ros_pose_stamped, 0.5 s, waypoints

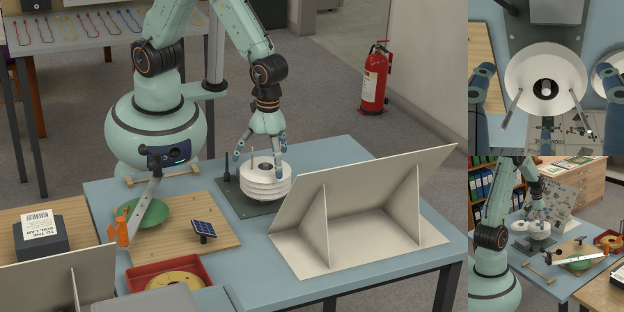R 410 170 136, 1 -1 -100, 50 87 0, 142, tips 0 -82 147, 71 41 147, -71 41 147. Base. Camera 1753 -447 979, -81 32 -49, 37 93 0
pose: {position: {x: 0.4103, y: 0.1698, z: 0.1363}, orientation: {x: 0.259, y: 0.966, z: -0.004, w: 0.008}}
gripper: {position: 0.1421}
thumb: {thumb_x: 0.0000, thumb_y: -0.0823, thumb_z: 0.1468}
index: {index_x: 0.0708, index_y: 0.0409, index_z: 0.1468}
middle: {middle_x: -0.0709, middle_y: 0.0406, middle_z: 0.1471}
base: {forward: 0.0000, left: 0.0000, turn_left: 0.000}

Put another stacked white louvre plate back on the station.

pose: {position: {x: 0.4138, y: 0.2500, z: 0.1812}, orientation: {x: 0.259, y: 0.966, z: -0.004, w: 0.006}}
thumb: {thumb_x: 0.0000, thumb_y: -0.0822, thumb_z: 0.1468}
index: {index_x: 0.0709, index_y: 0.0411, index_z: 0.1467}
middle: {middle_x: -0.0708, middle_y: 0.0406, middle_z: 0.1472}
base: {forward: -0.0001, left: 0.0000, turn_left: 0.000}
